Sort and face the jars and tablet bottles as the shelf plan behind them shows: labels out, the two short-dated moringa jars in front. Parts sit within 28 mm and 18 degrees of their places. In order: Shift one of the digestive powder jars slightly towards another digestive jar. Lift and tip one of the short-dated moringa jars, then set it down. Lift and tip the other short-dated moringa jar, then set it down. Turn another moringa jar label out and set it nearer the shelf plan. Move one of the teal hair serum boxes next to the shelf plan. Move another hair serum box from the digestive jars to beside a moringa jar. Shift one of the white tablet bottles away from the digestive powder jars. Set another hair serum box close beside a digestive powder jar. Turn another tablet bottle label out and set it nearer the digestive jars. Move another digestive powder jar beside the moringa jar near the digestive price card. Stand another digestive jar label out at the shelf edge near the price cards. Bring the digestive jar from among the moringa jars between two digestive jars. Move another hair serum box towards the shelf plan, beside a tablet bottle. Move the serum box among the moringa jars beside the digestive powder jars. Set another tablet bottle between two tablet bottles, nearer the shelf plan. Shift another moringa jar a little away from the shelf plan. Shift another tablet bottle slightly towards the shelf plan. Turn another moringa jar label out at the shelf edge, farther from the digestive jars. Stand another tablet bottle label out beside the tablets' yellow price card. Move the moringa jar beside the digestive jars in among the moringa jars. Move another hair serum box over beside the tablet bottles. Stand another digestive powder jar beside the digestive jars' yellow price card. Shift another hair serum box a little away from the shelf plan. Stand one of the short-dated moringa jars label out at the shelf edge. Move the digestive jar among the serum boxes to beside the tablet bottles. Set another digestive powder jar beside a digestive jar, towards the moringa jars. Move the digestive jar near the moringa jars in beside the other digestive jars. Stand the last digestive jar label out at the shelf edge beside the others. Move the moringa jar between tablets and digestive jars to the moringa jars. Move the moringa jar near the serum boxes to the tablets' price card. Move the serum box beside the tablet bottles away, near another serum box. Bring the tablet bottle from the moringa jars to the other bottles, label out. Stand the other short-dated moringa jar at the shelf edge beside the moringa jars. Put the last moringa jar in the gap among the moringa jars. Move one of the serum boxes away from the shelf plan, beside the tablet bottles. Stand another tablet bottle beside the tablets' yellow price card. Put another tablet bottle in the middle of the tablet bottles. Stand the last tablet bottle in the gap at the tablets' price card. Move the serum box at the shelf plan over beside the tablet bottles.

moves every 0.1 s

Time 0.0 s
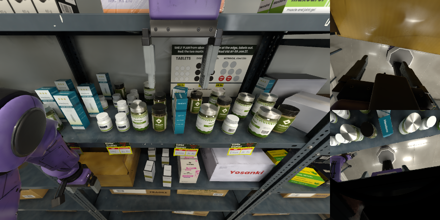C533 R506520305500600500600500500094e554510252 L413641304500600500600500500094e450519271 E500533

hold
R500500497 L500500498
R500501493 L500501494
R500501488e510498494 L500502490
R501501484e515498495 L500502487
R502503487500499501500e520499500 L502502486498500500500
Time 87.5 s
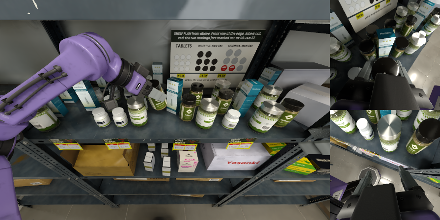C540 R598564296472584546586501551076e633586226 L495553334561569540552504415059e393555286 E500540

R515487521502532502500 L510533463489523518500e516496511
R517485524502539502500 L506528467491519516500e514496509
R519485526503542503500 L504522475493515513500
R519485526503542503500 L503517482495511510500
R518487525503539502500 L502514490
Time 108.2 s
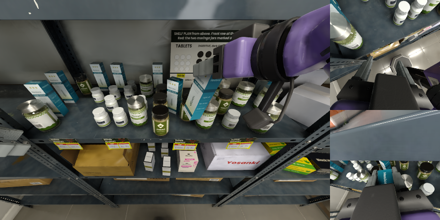C540 R522527321466546582594509533040e614542270 L403565294530585543581501442068e367582219 E500540

R459546526494490491500e479504531 L523504524498512506500
R465541526496492492500e480506529 L532505534497518509500
R473534525498494493500e482507524 L540506542496522511500
R481524520498495496500e486506518 L546506548496524513500
R486517514499497497500e489505513 L548506549496525514500
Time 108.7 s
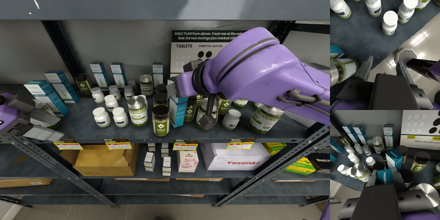C540 R507544331463555575590500544040e606544282 L417568309527591530562507422068e366571239 E500540

R492513507 L544504545496523514500
R497511502 L538503539496521512500
R499507498 L532502530496517510500
R500503498500500501516 L528502521497514508500e521488540
L521502512498510506500
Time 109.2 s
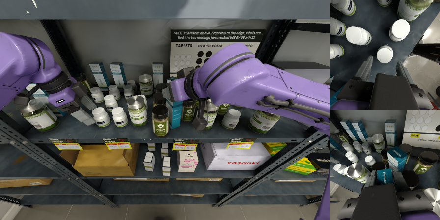C540 R504548333463556574589500545056e604545284 L434569326517597516533510406068e375561265 E500540

L515501507499507504500
hold
L503500501
hold
L500500499
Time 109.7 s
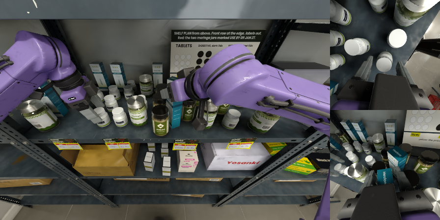C540 R504549333463556574589500545056e604545284 L438570328515598514527510404068e378559270 E500540

hold
hold
R503500494499499499500 L504500501499502501500
R506500487499498499500 L510502502498504502500
R512500474497497498500 L523505502496509506500
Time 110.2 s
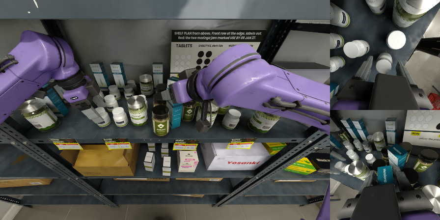C540 R506549330462557573589500546056e606545283 L440570328514598512524509403068e379559271 E500540

R518501465496496498500e519502483 L533508500494513509500
R525503465495496498500e522506481 L538510499493515510500
R531504471495496497500 L536510498493514509500
R541505477495497497500 L527508499495511507500
R550506479494498496500 L517505500497507505500
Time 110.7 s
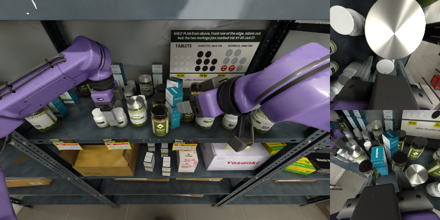C540 R519550316460563567586500551056e615548273 L454574328502600501503501400068e389553282 E500540

R555507480494499496500 L508502499
R556508481493499495500e531528460 L503500499500502501475
R561510481493498495500e529533455
R568513481492498495500e526537449 L500500500500500500500
R573514480492498495500
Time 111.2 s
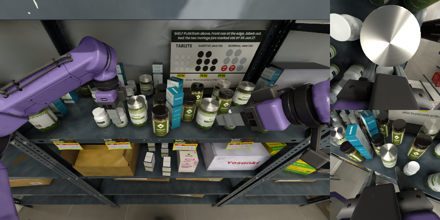C540 R547555308463572559584499554056e630562253 L455575328500600500501500400048e392552283 E500540

R575515479492498495500
R575515479492498494500 L500500500500500500495
R574515479492498494500 L500499500
R571514481492498495500 L499495500
R567513482492498495500 L499489500
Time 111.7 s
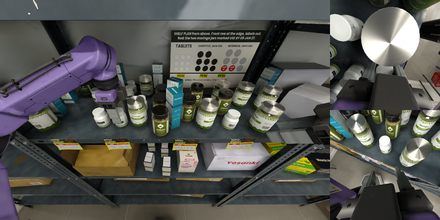C540 R579561299467580549582500557056e634577229 L455574328500600500501500400047e392552283 E500540

R558511485493498496500 L500486500
R548510487495499496500 L501487500
R534507491496499497500 L500492500
R522505494 L499496500
R511502498
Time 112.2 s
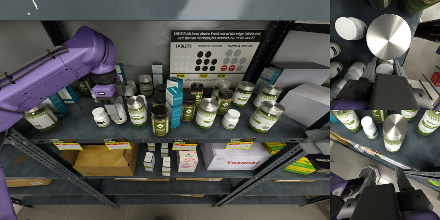C540 R596564294469585543581500558056e633582221 L455570328500600500501500400047e393548283 E500540

hold
hold
hold
R501498503500503500500 L500501504500501500500e501498499
R502495507501506501500 L499502511500503500500e504497501
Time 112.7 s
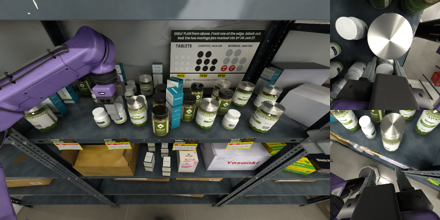C540 R597564295470585544582500557056e633582220 L455570329500600500500500400047e393548283 E500540

R504491514502512502500 L499502524500507500500e510498507
R506487522503517503500 L500501536500510500500e517498513
R508481531504525504500 L501501544501511500500e522498517
R511478537505531505500 L502501546501511500500e525498517
R512476539505534505500 L502504538501510500500e522499515
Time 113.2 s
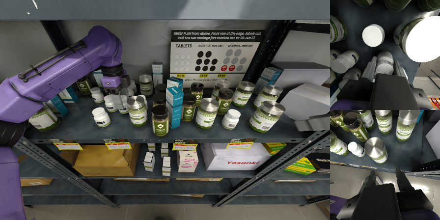C540 R601557307483581556597503526056e634578227 L455570345500600500485500401047e401547288 E500540

R511477537505533505500 L501507528501508500500
R509482535505530504500 L500511515
R508488533505527503500 L499512505
R507495533505526502500 L499509500
R507500534504527502528 L500504499500500500518
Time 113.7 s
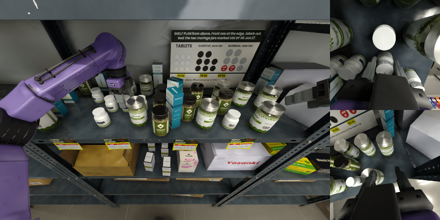C540 R605551323506577564598508481056e634571239 L456575351500600501480501402048e404549291 E500540

R507505534504527501500
R507508534504527501500
R506509530503524501500
R504508525503520501500
R503505518502515500500
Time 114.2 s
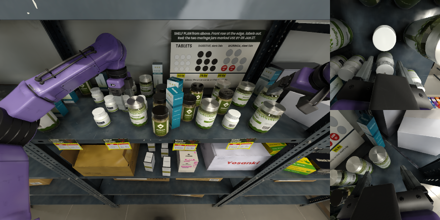C540 R607554336528574561584512447084e632567250 L456575350500600500480500402065e404549291 E500540

R502503512501510500500
hold
R501501502
hold
hold
hold
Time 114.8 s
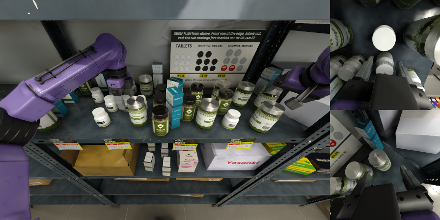C540 R608555339531574560581512442084e631566253 L456575351500600500480500402065e404549291 E500540

R500500503500503500500 L497497501501498498500
R500501507500506500500 L494494501502496495500
R502501515501512501500e493495519 L489489502504492489500
R503501522501516502500e490493525 L485486501505488484500
R505502527500521503500e486490531 L485483499507486480500
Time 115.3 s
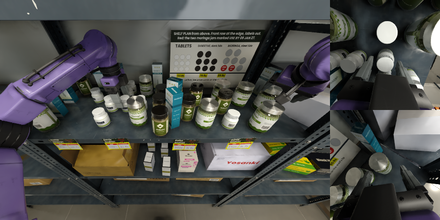C540 R609555343538574556573514433084e628564259 L453571351511599505489506401065e398551289 E500540

R507503527498523503500e483486532 L487482495507485479500
R509507522496524503500e482483529 L490482489507486478500
R511511516494523504500e483480522 L492482482505486479500
R512517509492522505500e485477514 L491483475503485480500
R511520504490521505500e486476509 L487484469501484481500
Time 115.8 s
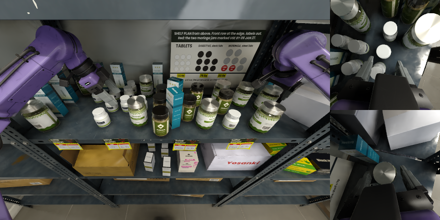C540 R613560353549580534543511411084e621556270 L448564345539590520516515402065e383558277 E500540

R510522500490520505500e487478506 L481489466499485485500
R507520499491518504500e487481507 L475493465498486489500
R504516499493513503500e489485505 L471498465497486494500
R502511500495508502500 L468502464497485496500
R501506500 L462505458496483498500
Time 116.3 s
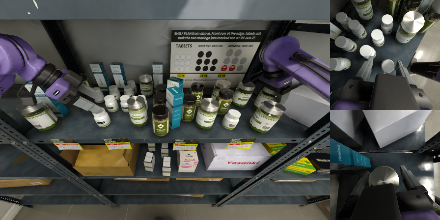C540 R616568353550586510519500402084e616548273 L437561330548583530541510409065e371564258 E500540

R501503499500502501476 L455506451496480499500
L448506445495478499500
R500500499500500500500 L446506443495477499500
L449506447495478499500
L454505453495480499500
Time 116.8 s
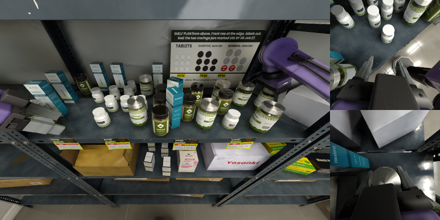C540 R616569353549586509518500402067e616548274 L415563307538583540569503427065e366575232 E500540

L462504461496483500500
R500499500500500500490 L469503468497487500500e505512469
R500494500 L478503477498491500500
R500489500 L485502484498494500500
R500486500e494489499 L492501492
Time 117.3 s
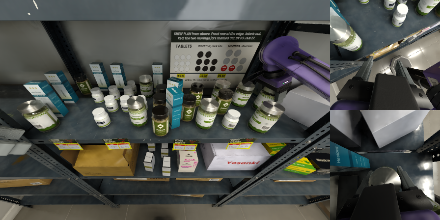C540 R616567353549587509518500402066e615547274 L402565293531584544582500442065e367582218 E500540

R499487500e494489498
R499490500e496492498
Re498497500
hold
hold
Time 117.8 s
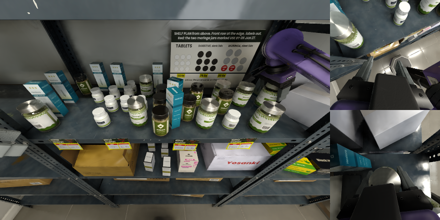C540 R616563353549586509518500402066e613544273 L402565293530585544582500443065e368582217 E500540

R500500495501499500500
R499500490501497500500e508498488 L500500500
R498500481500495500500e512498480 L503501503500499500500
R498501474500493501500e515498474 L509502507500497500500
R498505473500494501500e515500473 L519505516499494500500
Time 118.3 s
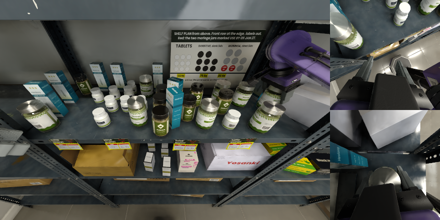C540 R615564348549586512524500403066e617544267 L403565294530585544583500444065e367582218 E500540

R498509478500495501500e512501477 L530508524499491501500
R499513488e507501486 L539511533499489501500
R500514497499499500500e503501494 L543513539499487501500
L540512537499488500500
R500504502499500500515 L533510531499490500506
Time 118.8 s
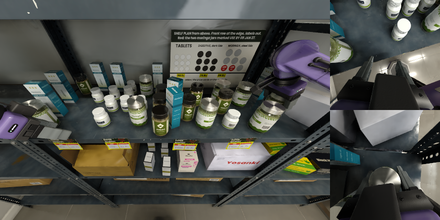C540 R615568342548587514528500404066e621544261 L417569306522586546590500457065e366575232 E500540

L523506521500493500500
R500501499500500500500 L515503513500495500500
L508502506
hold
hold
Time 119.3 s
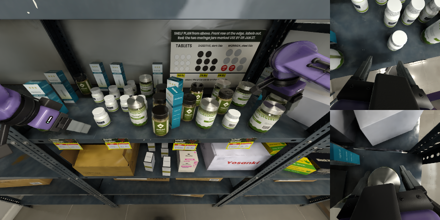C540 R615569342548587514528500404081e621544261 L425571314517587547594500466071e366571240 E500540

hold
R496498499500497500500 L504501503500499499500
R492497498500494500500 L510502508500497499500
R484495494501487500500 L521506518500494500500
R479494491501481501500 L529509527500491500500
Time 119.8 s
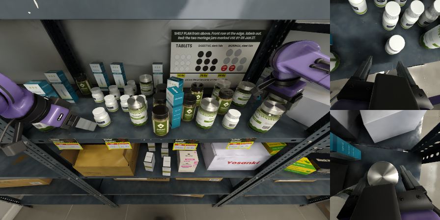C540 R611567341547586519537500407081e622545260 L430573318516587547595499470071e367570244 E500540

R476493487500475501500 L530511534500489500500
R476493486500472501500 L524509535500489500500
R474493484500468500500 L514507529501491501500
R472492483501465500500 L506505520501494501500
R471492483500465500500 L501502511
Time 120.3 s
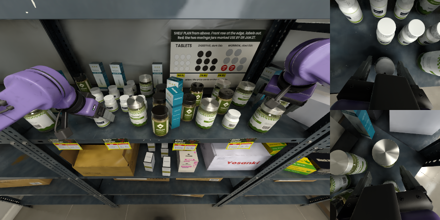C540 R600564334532586539576501435081e627551252 L438576331508587549599500483071e371564259 E500540

R473493483500467500500 L499500504500499500472
R476495481500471500500
R480497479500473501500
R485499475500475501500
R490500471500475501500
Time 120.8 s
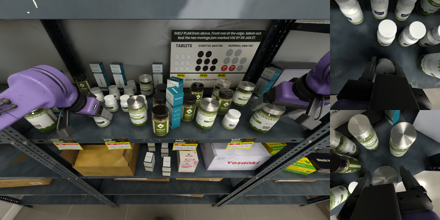C540 R590563325512586550597502474081e631560246 L438576331508587549599500484048e372564260 E500540

R496501468500475500500
R501502467500473500500 L500499499
R507503463500469500500 L500494500501500500495
R512503459501465500500e504542474 L500489500
R514503458501465500500 L501486500
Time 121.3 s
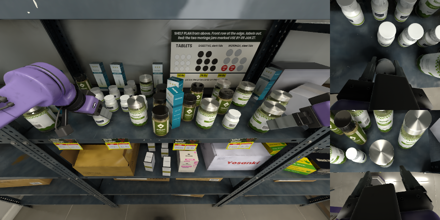C540 R592563308487585551598501522081e634576237 L438574331508586550599500483048e372563260 E500540

R515503460501468499500 L501487499
R512502467501473499500 L500491500
R509502474500478499500
R506502482500484500500
R504501488499489500500
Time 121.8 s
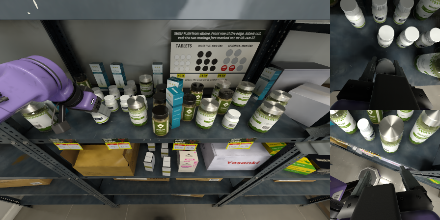C540 R597565295470584545583500556081e633588229 L438571331508586550599500484047e373562261 E500540

hold
R501500497
hold
hold
hold
L501500502500503500500
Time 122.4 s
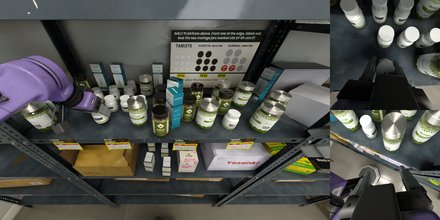C540 R597565294469585543581500558081e633588228 L438572331508586550599500483047e373562261 E500540

L502500505500506500500e501504504
L504500510500511500500e501506506
L505502513500514499500
L504506513500514499500
L503510510500511500500
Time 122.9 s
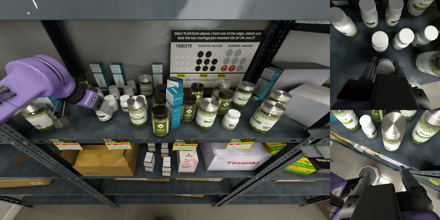C540 R597565294469585543581500558081e633588228 L440573336517587547594499466047e373564262 E500540

R500501503499499499500 L502512505
R499503508498497497500 L501512501
R499505516495495494500 L500508499
R499507521493494491500 L500504499500500500517
R499506519494494491500
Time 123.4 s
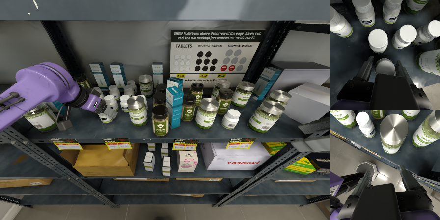C540 R597567300474590536578498563081e634583232 L440577337518586547593500463064e372566262 E500540

R499504513496496494500
R500502506498498497500 L500500500
hold
hold
hold
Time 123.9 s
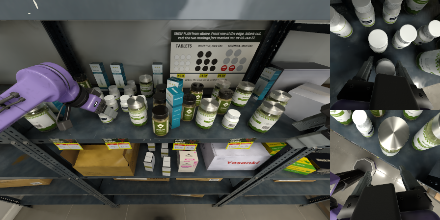C540 R597567303477592532576496565081e634579234 L440577337518587547593500463064e372566262 E500540

hold
R499501504499499498500 L498499495
R499502508497497496500 L496497488500501499500
R500504515494495492500 L489495476500503499500
R500506521491492489506 L481492467500505499500
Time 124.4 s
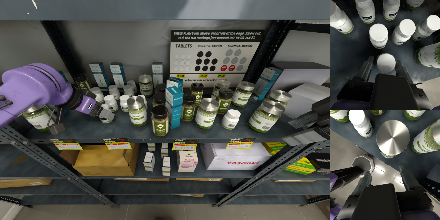C540 R596568306481594527573495568081e634576236 L438576331520586546592500461064e371566259 E500540

R501507530487490484500 L468490458500506500500
R500508535483488480500 L457487452500507500500
R497505532481487478500 L450486448500508500500
R493503525481487478500e477446537 L448485447500508499500
R489501516483489481500e476450526 L449485449501508499500
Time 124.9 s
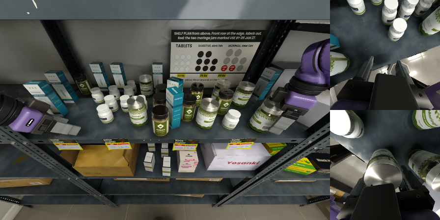C540 R595571319508600499556496583087e629556252 L418570310526586545587499451064e366574234 E500540

R489501509486492485500e476457520 L453486452501507500500
R490502505490494489500e481470514 L460488458501506500500
R493503504493495493500e486481510 L468490466500505500500e505510470
R496502503 L477494477499504500500
R499501501499499499473 L485496485499503500500
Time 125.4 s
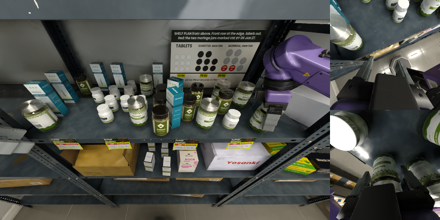C540 R592572322522597487549500587087e621543259 L403565294530585544583499444064e368581217 E500540

R500500500
L497499497
L499500499
R500499500
R500496500500500500492
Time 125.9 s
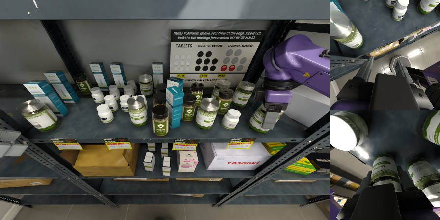C540 R592572321522597487549500587066e620542259 L402565293530585543582499443064e368581216 E500540

R500491500
R500489500
R500489500e494488497
R500492500
hold
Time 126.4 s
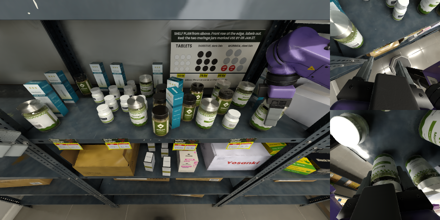C540 R592568322522597487549500587066e619539258 L402565293530585543582499443064e368581216 E500540

hold
R500500500
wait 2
R501499500500497499500
R503499500500493499500
R507499500500485498500e503502496
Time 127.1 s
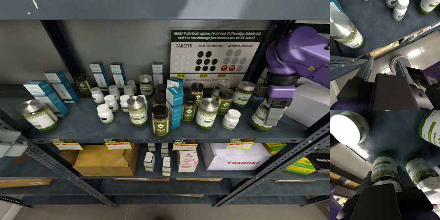C540 R592568322524596488546500589066e619539258 L402565293530585543583499444064e368581216 E500540

R510499500499478498500e504502493
R513499500499472498500e507505491
R514499500499468497500e510511491
R515499501500466498500e513517491
R515499501500465498500e514521492
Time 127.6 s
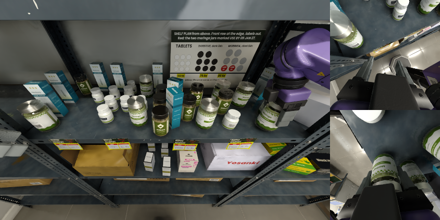C540 R597568322530595499505500600066e622543255 L402565293530585543582499443064e368581216 E500540

R514499501500465499500e514523492
R514499501499465499500e513524492
R513500501499465499500
R513500501499465500500 L500500501
R513500500499465500500 L501501505499500501500
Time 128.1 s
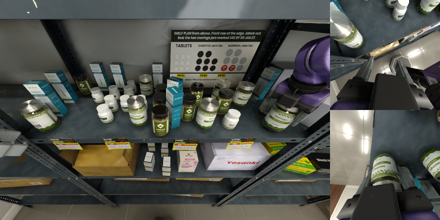C540 R604567323527595514452501588066e628554251 L402565293530585543583499444064e368581216 E500540

R513500500499466501500 L504502512498499502500
R512500500499466501500 L508505524495499505500
R511500500498466502500 L512507537493499508500
R511502501498469501500 L515509552490498512500
R510504502498474502500 L517509562487497514500
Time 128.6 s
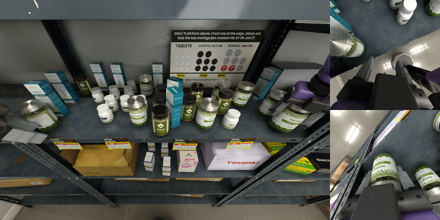C540 R609568323515596523414501552066e632563248 L405567305522591536583502445064e366574231 E500540

R508506503499480501500 L517509567486497515500
R506506503499486501500 L515508567486496515506
R504508501 L512505564487496515500e528467570
R501509499 L509503559487495514500e533462558
R500507499 L506501551489496510500e533463544
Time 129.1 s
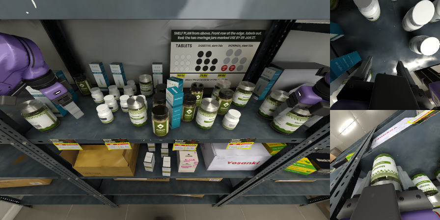C540 R612571323509597524406500533066e632567246 L411570334499599514585508448070e375561265 E500540

R499504499500500500516 L505502542491497507500e531469534
L503502531495498504500e523480523
L501502521497499502500e516488515
L500501511
hold
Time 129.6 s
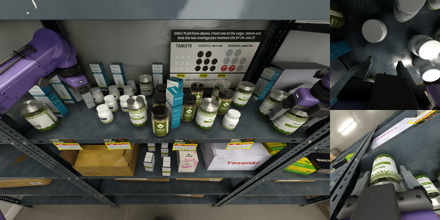C540 R611572323509597524406500533082e632567246 L413571347492600504586509450070e385552276 E500540

hold
L500499500
hold
hold
hold
R499499497500502500500 L499500505499499500500
